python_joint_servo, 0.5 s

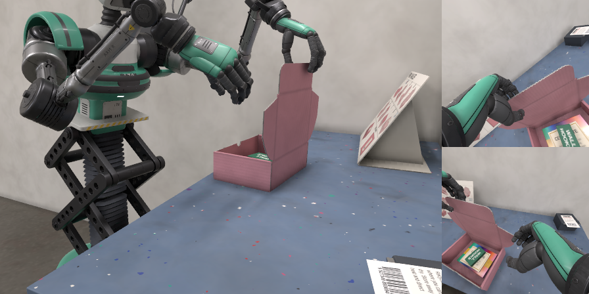R joints 66 28 -20 84 64 -83 28, 643 -143 1022, -8 58 -81, 99 14 1, 35, tips 15 22 124, 21 72 126, 4 71 125, -12 72 122, -27 75 109. L joints 81 13 -33 78 24 -94 33, 687 106 1063, 14 -5 -99, -99 -6 -14, 35, tips 15 -22 124, 21 -71 126, 4 -72 125, -13 -72 122, -27 -74 109. Torso joints 195. Base. Camera 1057 -742 1089, -57 78 -25, 80 59 1
right.servo_j([1.149, 0.488, -0.342, 1.463, 1.111, -1.442, 0.496])
right.gripper.move(0.035)
right.move_thumb(0.015, 0.022, 0.124)
right.move_index(0.021, 0.072, 0.126)
right.move_middle(0.004, 0.071, 0.125)
right.move_ring(-0.012, 0.072, 0.122)
right.move_little(-0.027, 0.075, 0.109)
left.servo_j([1.418, 0.225, -0.582, 1.366, 0.419, -1.638, 0.578])
left.gripper.move(0.035)
left.move_thumb(0.015, -0.022, 0.124)
left.move_index(0.021, -0.071, 0.126)
left.move_middle(0.004, -0.072, 0.125)
left.move_ring(-0.013, -0.072, 0.122)
left.move_little(-0.027, -0.074, 0.109)
torso.move(0.195)
base.move(0.000, 0.000, 0.000)

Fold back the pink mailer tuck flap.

right.servo_j([1.147, 0.488, -0.341, 1.466, 1.108, -1.439, 0.499])
right.move_middle(0.004, 0.072, 0.125)
left.servo_j([1.413, 0.226, -0.582, 1.368, 0.418, -1.635, 0.578])
left.gripper.move(0.024)
left.move_thumb(0.015, -0.028, 0.124)
left.move_index(0.021, -0.065, 0.126)
left.move_middle(0.004, -0.067, 0.125)
left.move_ring(-0.013, -0.067, 0.122)
left.move_little(-0.027, -0.069, 0.109)
